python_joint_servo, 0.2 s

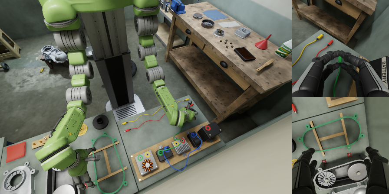R joints 13 23 54 42 118 155 117, 610 -301 160, 7 5 -100, 97 -23 6, 126, tips 18 -74 147, 18 74 147, -18 74 147, -18 -74 147. L joints -5 10 50 38 5 -141 -99, 532 341 73, -19 74 -65, 85 45 26, 0, tips 18 3 145, 18 -6 146, -18 -9 146, -18 8 146. Torso joints 688. Base. Camera 763 -110 830, -50 24 -83, 40 92 3
right.servo_j([0.223, 0.402, 0.937, 0.739, 2.064, 2.700, 2.036])
right.gripper.move(0.126)
right.move_thumb(0.018, -0.074, 0.147)
right.move_index(0.018, 0.074, 0.147)
right.move_middle(-0.018, 0.074, 0.147)
right.move_ring(-0.018, -0.074, 0.147)
left.servo_j([-0.082, 0.171, 0.869, 0.659, 0.086, -2.455, -1.720])
left.gripper.move(0.000)
left.move_thumb(0.018, 0.003, 0.145)
left.move_index(0.018, -0.006, 0.146)
left.move_middle(-0.018, -0.009, 0.146)
left.move_ring(-0.018, 0.008, 0.146)
torso.move(0.688)
base.move(0.000, 0.000, 0.000)

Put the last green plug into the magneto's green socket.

right.servo_j([0.223, 0.402, 0.935, 0.740, 2.066, 2.699, 2.037])
left.servo_j([-0.152, 0.115, 1.006, 0.671, 0.263, -2.542, -1.500])
left.move_thumb(0.018, -0.032, 0.118)
left.move_index(0.018, 0.042, 0.101)
left.move_middle(-0.018, 0.041, 0.102)
left.move_ring(-0.018, -0.041, 0.102)
